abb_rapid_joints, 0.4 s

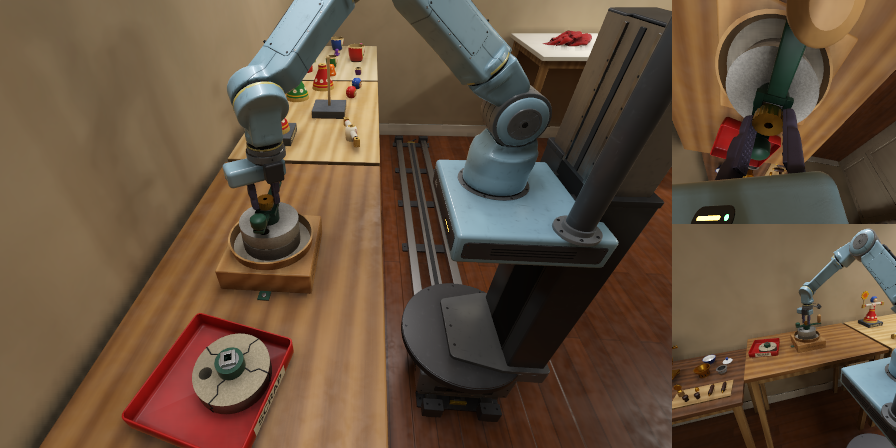R joints -3 42 32 95 -43 59 -91, 557 219 164, 1 0 -100, -85 -52 -1, 31. Torso joints 542. Base. Camera 383 767 557, 7 -77 -64, -100 -8 -2
MoveAbsJ [-2.8,41.7,32.1,95.5,-43.4,59.0,-90.9], vmax, fine, tool0;
g_MoveTo 30.6;
Set_torso [541.7];
Set_base [0.0,0.0,0.0];

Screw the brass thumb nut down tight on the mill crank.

MoveAbsJ [-11.5,39.7,20.5,94.5,-32.9,56.8,-45.8], vmax, fine, tool0;
g_MoveTo 24.7;
Set_base [0.0,-0.1,0.0];
